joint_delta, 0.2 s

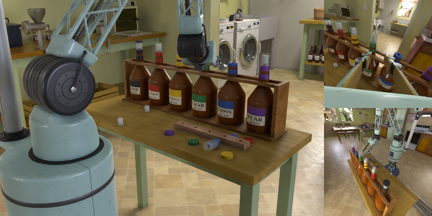R joints 6 35 142 -33 -66 1, 790 94 296, 84 42 -36, 45 -89 2, 51. Torso joints 148. Camera -404 -779 586, 68 66 -32, 69 -73 -3

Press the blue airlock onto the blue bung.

R490450513548641503500
